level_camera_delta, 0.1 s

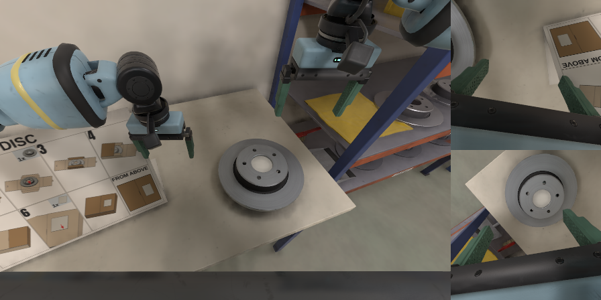R 167 222 293, 0 100 0, -100 0 0, 110. L -151 368 298, 0 100 0, -100 0 -1, 110. Base. Head 0 50. Camera 538, 0 77 64, 100 0 0

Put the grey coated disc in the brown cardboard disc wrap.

R499500500500500500500 L499500500500500500500 B512474479
